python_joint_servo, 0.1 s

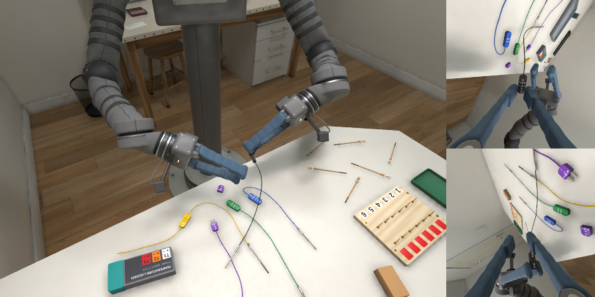R joints 41 17 -37 73 106 -60 -117, 671 25 900, 31 88 -36, -38 -23 -90, 26. L joints 30 29 -27 94 104 -77 86, 593 74 903, 26 -83 -50, 51 -32 80, 15. Camera 1042 -61 1381, -69 10 -72, 14 99 -1
right.servo_j([0.709, 0.302, -0.641, 1.269, 1.848, -1.054, -2.039])
right.gripper.move(0.026)
left.servo_j([0.529, 0.508, -0.471, 1.638, 1.815, -1.337, 1.500])
left.gripper.move(0.015)

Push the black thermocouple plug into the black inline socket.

right.servo_j([0.829, 0.331, -0.776, 1.273, 1.623, -1.123, -1.956])
left.servo_j([0.685, 0.540, -0.672, 1.664, 1.680, -1.559, 1.780])
left.gripper.move(0.000)
